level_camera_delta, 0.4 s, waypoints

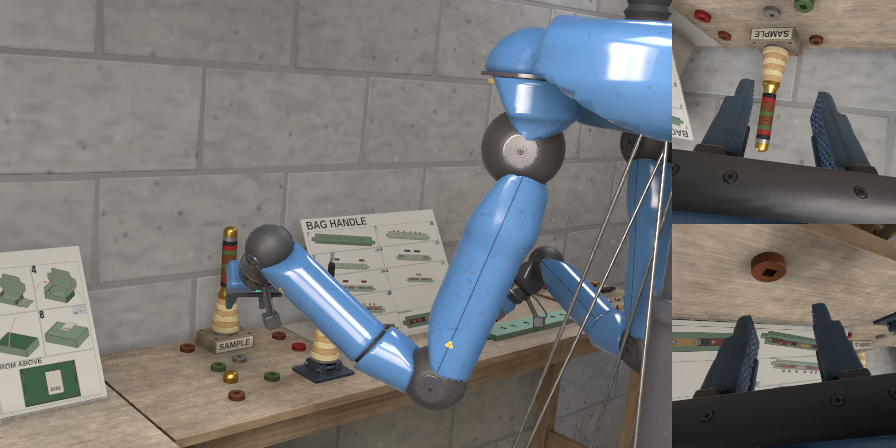R 330 553 1691, -65 74 17, -25 0 -97, 46. L -128 432 1387, -21 62 76, -96 0 -26, 49. Base. Camera 622, 2 20 98, 100 -8 0

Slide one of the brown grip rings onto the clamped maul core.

R504512506500500499500 L500500500500499500500 B500500500
